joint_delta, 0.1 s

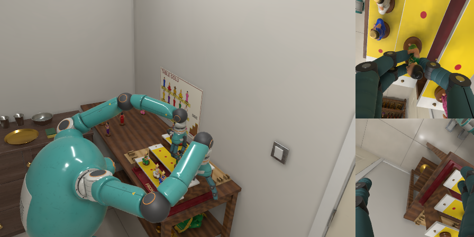R joints 104 100 -62 101 111 -108 -93, 402 -418 1139, 1 0 -100, -53 85 -1, 126, tips 0 -75 145, 12 75 146, -12 74 146. L joints 138 17 -104 55 -48 83 73, 508 -105 1084, 4 1 -100, 97 25 4, 10, tips 0 13 145, 12 -15 146, -12 -14 146. Torso joints 453. Base. Camera -166 -1099 1907, 49 75 -45, 85 -52 5

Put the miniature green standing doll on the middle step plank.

Rt500499500i500500500m500500500 L492499496509493485503490t500490496i500506498m500508497
